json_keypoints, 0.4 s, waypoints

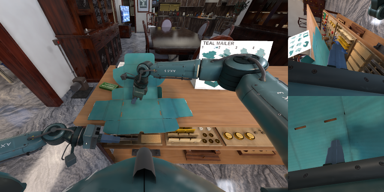R 497 61 837, 0 33 -95, 100 4 1, 0. L 289 114 820, 8 -91 -40, -2 40 -92, 0. Base. Head 0 42. Camera 112 0 1224, 75 0 -67, 0 -100 0
{"right": {"points": [497.4, 21.9, 950.6, 487.4, 60.7, 837.1, 507.4, 61.5, 837.4]}, "left": {"points": [279.0, 223.9, 868.0, 288.7, 118.3, 811.0, 289.2, 110.3, 829.3]}, "base": [0.0, 0.0, 0.000], "head": [0.002, 0.731]}

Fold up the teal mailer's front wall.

{"right": {"points": [496.3, 22.6, 938.9, 484.6, 60.8, 825.3, 504.6, 61.7, 825.3]}, "left": {"points": [274.7, 226.3, 850.3, 293.7, 120.9, 795.2, 294.9, 112.9, 815.0]}, "base": [0.0, -0.1, 0.000]}
